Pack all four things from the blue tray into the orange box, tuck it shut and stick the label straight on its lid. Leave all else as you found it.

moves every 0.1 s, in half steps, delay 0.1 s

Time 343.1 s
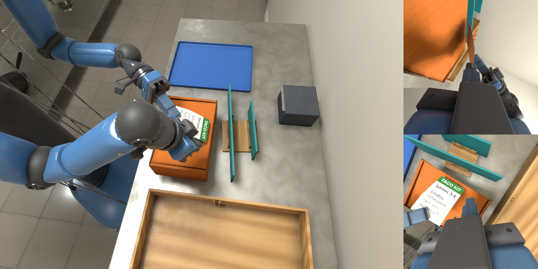C562 R489631305536591522552500415000e399618287 L472630326561527425534406494000e362621399

L478548501497500492500
L481540503498500490500
L479528504498500490500
L485514504499500493500
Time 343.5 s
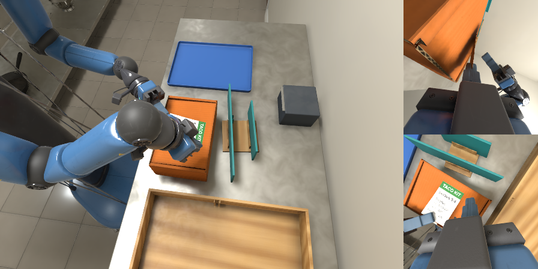C562 R489631305536591522552500415000e399618287 L467638326563521425527404496000e357619402

L493504501
hold
hold
R504506521
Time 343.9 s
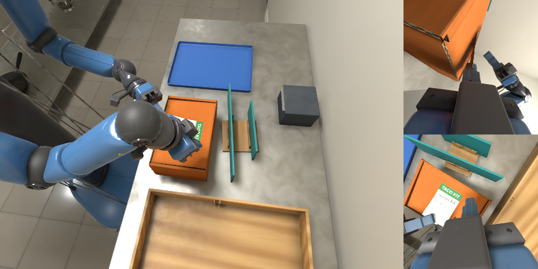C562 R489631305536591522552500415000e399618287 L466639326563520425526403496000e356619402

R508512547
R515516567500502500500
R518520575
R514526565
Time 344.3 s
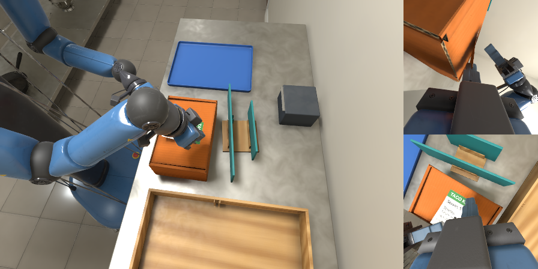C562 R492635318536591522551500414000e401617291 L466639326563520425526403496000e356619402

R509530545
R505534524
R499534506 L500500500500500500514
R498522499 L500500500
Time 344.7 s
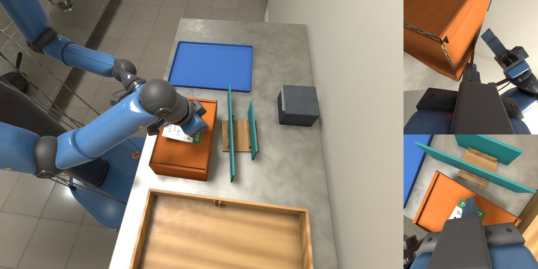C562 R493642324536591522551500414000e400617293 L466639326563520425526403496000e356619402

hold
hold
L496500500
R501504498 L481496503
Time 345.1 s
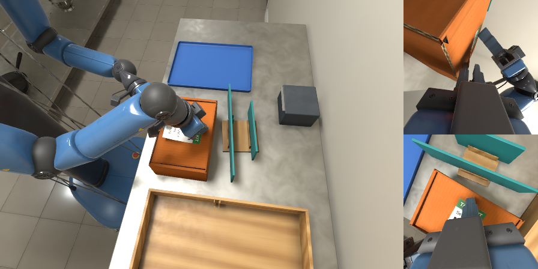C562 R493642324536591522551500414000e399617293 L466639326563520425526403496014e357619402

L468496504
L472508503
L488522503
L497518501
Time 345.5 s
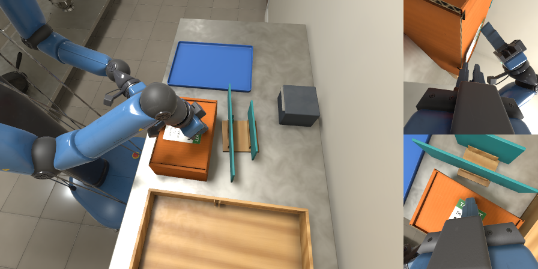C562 R493642324537590522551500414000e399617293 L461640327563520425526403496014e353618405

hold
hold
R493506501
R477506503
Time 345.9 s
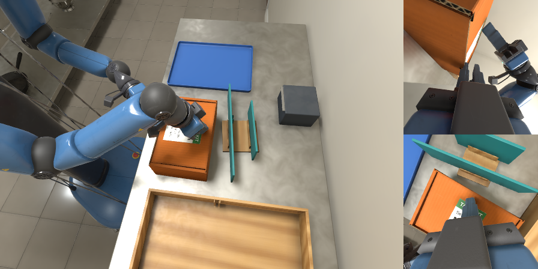C562 R493642324537590522551500414000e399617293 L461641327563519425525403496013e352617405

R463508504
R459508504
R458510506
R460510507
